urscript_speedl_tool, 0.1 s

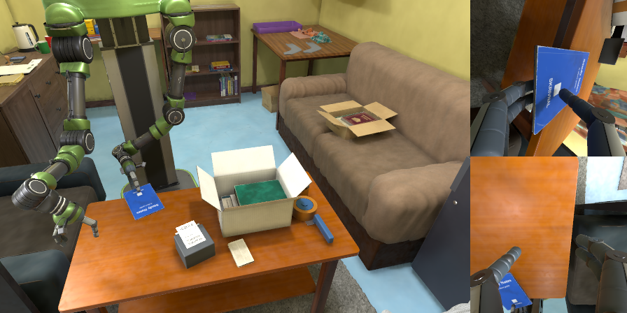R -561 817 680, 0 100 0, -96 0 -29, 86, tips 0 -53 146, 12 50 147, -12 50 147. L -490 947 1073, 41 64 -65, 34 -77 -54, 32, tips 0 25 146, 12 -25 146, -12 -25 146. Base. Camera 956, -1 58 82, 100 2 0

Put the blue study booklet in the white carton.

speedl(in_tool([0.000, 0.000, 0.000, 0.00, 0.00, 0.00]), a=5) # right
rq_move(81) # right
set_thumb([0.000, 0.000, 0.000]) # right
set_index([0.000, 0.000, 0.000]) # right
set_middle([0.000, 0.000, 0.000]) # right
speedl(in_tool([0.000, 0.000, 0.000, 0.00, 0.00, 0.00]), a=5) # left
rq_move(210) # left
set_thumb([0.000, -0.016, 0.000]) # left
set_index([0.000, 0.014, 0.000]) # left
set_middle([0.000, 0.012, 0.000]) # left
set_base([0.000, 0.000, 0.00])
